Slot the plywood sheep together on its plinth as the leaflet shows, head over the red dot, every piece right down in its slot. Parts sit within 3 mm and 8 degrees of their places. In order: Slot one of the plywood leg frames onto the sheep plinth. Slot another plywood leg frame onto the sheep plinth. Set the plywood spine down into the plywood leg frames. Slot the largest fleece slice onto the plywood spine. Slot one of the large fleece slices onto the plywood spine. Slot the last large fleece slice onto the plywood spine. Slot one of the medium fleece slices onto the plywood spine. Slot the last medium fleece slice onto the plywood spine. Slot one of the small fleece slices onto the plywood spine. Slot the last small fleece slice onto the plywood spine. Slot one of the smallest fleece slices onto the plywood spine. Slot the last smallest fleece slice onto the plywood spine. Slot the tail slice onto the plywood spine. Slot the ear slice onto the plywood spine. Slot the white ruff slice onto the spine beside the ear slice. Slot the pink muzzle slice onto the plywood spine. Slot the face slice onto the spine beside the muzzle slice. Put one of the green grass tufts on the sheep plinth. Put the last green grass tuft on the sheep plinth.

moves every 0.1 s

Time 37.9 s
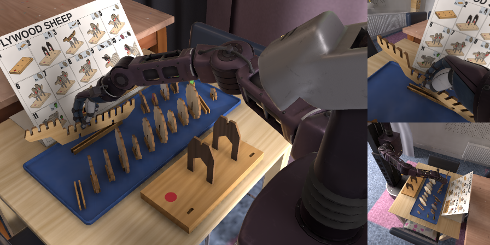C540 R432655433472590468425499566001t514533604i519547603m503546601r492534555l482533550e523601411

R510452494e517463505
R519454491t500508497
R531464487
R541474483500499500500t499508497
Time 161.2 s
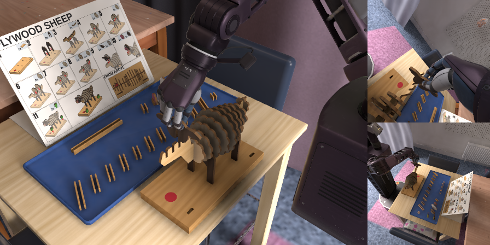C540 R496615385492598516440509420002t513533604i518548603m503547602r492534555l482533550e561554440

R500512499
R499515499
R500517499
R500517499
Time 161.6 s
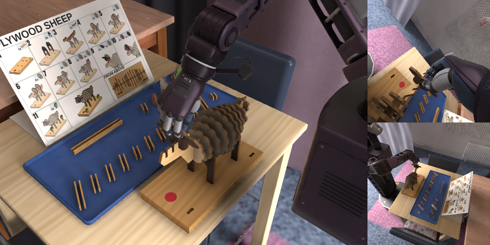C540 R496621385492598516440509420002t513533604i518548603m503547602r492534555l482533550e559556440

R500514499e496500497
R500511499
hold
hold
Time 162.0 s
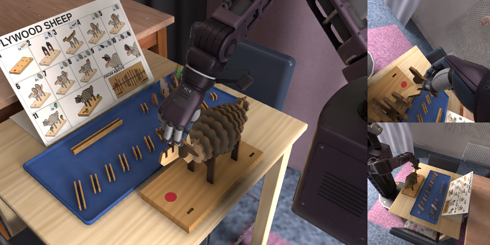C540 R496625385492598516440509420002t513533604i518548603m503547602r492534555l482533550e557556439

R500500499
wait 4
R499501499
hold
hold
hold
Rt501504499i500498499m500498499
Rt500499500i500499500m500499500
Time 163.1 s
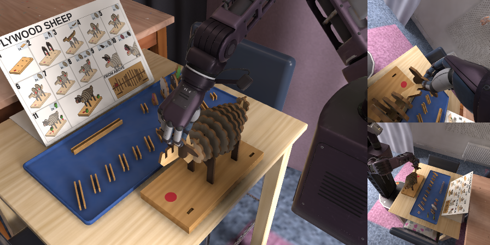C540 R496626385492598516440509420002t513533604i518548603m503547602r492534555l482533550e557556439

Rt500498500i500502500m500502500
Rt500497500i500503500m500504500
R500498499m500503500
R500495499m500501500
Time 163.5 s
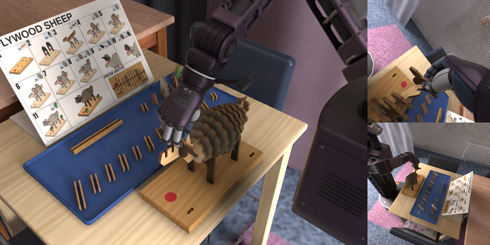C540 R496625385492598516440509420007t513531604i518551603m503550602r492534555l482533550e557556439

R500487499t500496500i500499500m500499500
R500481501500501500500t500495500i501500501m501501502
R498488517501503501500i501502501m501503502
R495499535502506502500i501503501m502504502
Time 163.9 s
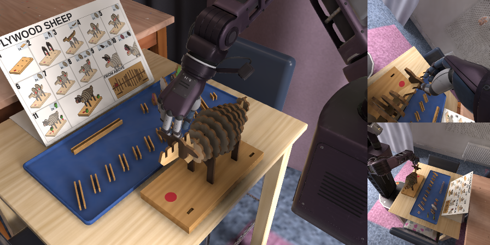C540 R496620388492598517439509421012t513526604i519551604m504551604r492534555l482533550e561556441

R494510547502507502500t500498500i501503501e518512518
R494516550501508503500m501502501e517514517
R493518550501508503500
R493518550502508503500
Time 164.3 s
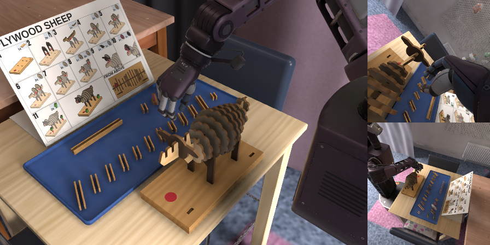C540 R493625408490598519430507429017t513524604i520554605m505554605r492534555l482533550e568562449

R494518550503508502500
R494518550502508502500
R493518550502508503500e510517511
R493518550502508503500e508516509
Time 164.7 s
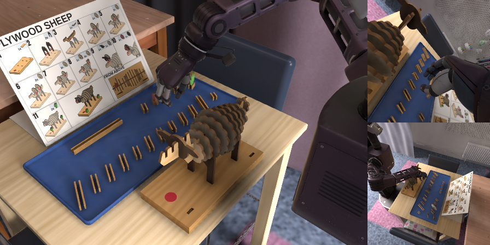C540 R490634433489597523421506439017t513524604i520554605m505554605r492534555l482533550e573572455

R493518550502508503500
R494518549502508503500
R494518550503508503500
R494518550503508503500
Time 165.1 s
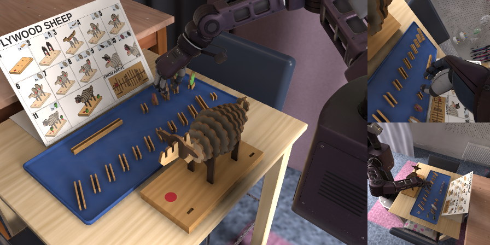C540 R488641452488596526415504447017t513524604i520554605m505554605r492534555l482533550e575579458

R493517549502508503500e497519504
R493517550502508503500
R493517549502508503500
R493516546502508503500
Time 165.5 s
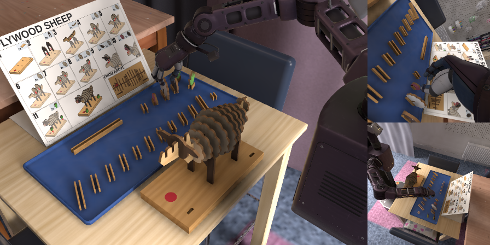C540 R485649473488595529410502457017t513524604i520554605m505554605r492534555l482533550e573589460

R494513539502507503500
R495509528502505502500
R497504514
R499501503
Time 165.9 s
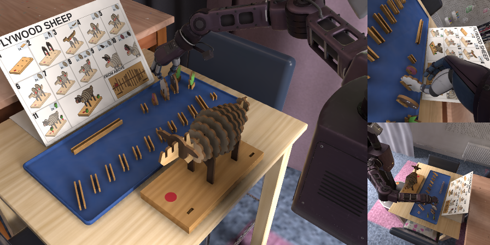C540 R483653486488594531407501464017t513524604i520554605m505554605r492534555l482533550e570596459

hold
hold
hold
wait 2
R500497499
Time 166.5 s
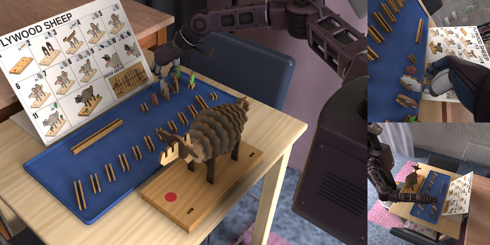C540 R483653486488594532407500464017t513524604i520554605m505554605r492534555l482533550e570596460

hold
hold
hold
R500508498
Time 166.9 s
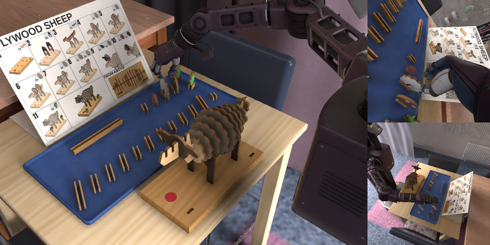C540 R483653486488594532407500464017t513524604i520554605m505554605r492534555l482533550e570595459

R500516498
R500519498500501500500
R500517499e497507499
R500510499
